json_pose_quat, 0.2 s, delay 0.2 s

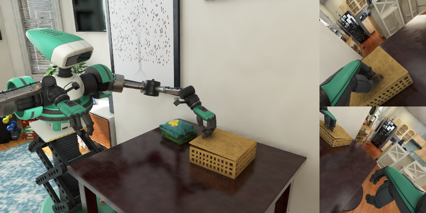R 470 -152 968, 17 3 -98, 97 17 17, 36, tips 15 21 124, 23 72 126, 7 73 125, -10 40 66, -21 39 59. L 710 335 849, 14 -2 -99, -99 6 -14, 0, tips 15 -49 122, 24 -52 124, 5 -48 123, -12 -47 119, -27 -54 110. Camera 1264 -603 1352, -63 71 -32, 75 66 -3
{"right": {"position": [0.470, -0.152, 0.968], "rotation": [0.058, 0.640, 0.764, 0.065], "gripper": 0.036, "thumb": [0.015, 0.021, 0.124], "index": [0.023, 0.072, 0.126], "middle": [0.007, 0.073, 0.125], "ring": [-0.010, 0.040, 0.066], "little": [-0.021, 0.039, 0.059]}, "left": {"position": [0.710, 0.335, 0.849], "rotation": [0.045, -0.685, 0.725, -0.054], "gripper": 0.000, "thumb": [0.015, -0.049, 0.122], "index": [0.024, -0.052, 0.124], "middle": [0.005, -0.048, 0.123], "ring": [-0.012, -0.047, 0.119], "little": [-0.027, -0.054, 0.110]}}

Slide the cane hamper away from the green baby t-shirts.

{"right": {"position": [0.470, -0.152, 0.967], "index": [0.023, 0.073, 0.125]}, "left": {"position": [0.716, 0.360, 0.849], "rotation": [0.046, -0.671, 0.738, -0.055], "thumb": [0.019, -0.072, 0.109], "index": [0.020, -0.040, 0.119], "middle": [0.005, -0.044, 0.121], "ring": [-0.012, -0.047, 0.120], "little": [-0.027, -0.050, 0.108]}}
